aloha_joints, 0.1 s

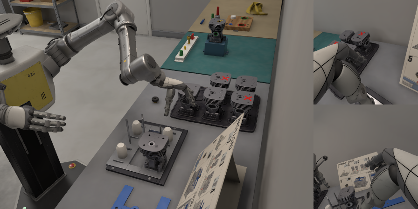R joints 45 51 5 140 -125 84 -89, 509 -128 311, 42 76 -49, 90 -29 33, 104, tips 9 -10 133, 25 112 135, 7 113 135, -11 113 131. L joints 116 51 -115 93 83 -77 134, 772 239 200, 22 -10 -97, -41 -91 1, 104, tips 9 10 133, 25 -110 136, 6 -112 135, -12 -113 132. Torso joints 623. Base. Camera 1228 -530 885, -48 65 -59, 83 55 -6
[2.026, 0.885, -1.998, 1.630, 1.442, -1.341, 2.337, 1.00, 0.009, 0.010, 0.133, 0.025, -0.110, 0.136, 0.006, -0.112, 0.135, -0.012, -0.113, 0.132, 0.780, 0.898, 0.092, 2.446, -2.187, 1.459, -1.554, 1.00, 0.009, -0.010, 0.133, 0.025, 0.112, 0.135, 0.007, 0.113, 0.135, -0.011, 0.113, 0.131, 0.623, 0.000, 0.000, 0.000]

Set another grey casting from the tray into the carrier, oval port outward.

[2.000, 1.004, -2.007, 1.657, 1.364, -1.215, 2.151, 1.00, 0.009, 0.010, 0.133, 0.025, -0.112, 0.135, 0.006, -0.113, 0.135, -0.012, -0.113, 0.132, 0.780, 0.897, 0.090, 2.447, -2.190, 1.459, -1.553, 1.00, 0.009, -0.010, 0.133, 0.025, 0.112, 0.135, 0.007, 0.113, 0.135, -0.011, 0.113, 0.131, 0.624, 0.000, 0.000, 0.000]
